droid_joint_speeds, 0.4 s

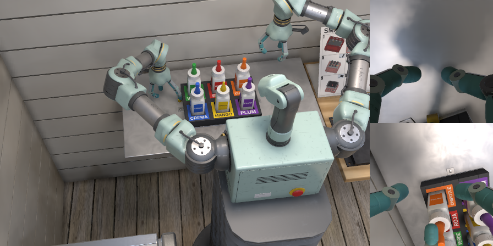R joints 106 28 -90 89 -117 119 65, 527 -128 237, 1 1 -100, -73 68 0, 60, tips 0 -38 146, 33 19 146, -33 19 146. L joints 98 43 -118 83 -104 81 17, 554 314 27, 0 -1 -100, 100 6 0, 68, tips 0 22 146, 19 -11 146, -71 -40 147. Torso joints 395. Base. Camera -661 318 1497, 58 -5 -81, -11 -99 -2

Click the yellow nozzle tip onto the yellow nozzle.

[0.00, 0.00, 0.00, 0.00, 0.00, 0.00, 0.00, 0.57, 0.000, 0.000, 0.000, 0.000, 0.000, 0.000, 0.000, 0.000, 0.000, 0.00, 0.03, -0.01, -0.11, 0.03, 0.01, -0.14, 0.51, 0.000, 0.000, 0.000, 0.000, 0.000, 0.000, 0.005, -0.009, 0.001, 0.000, 0.000, 0.000, 0.000]
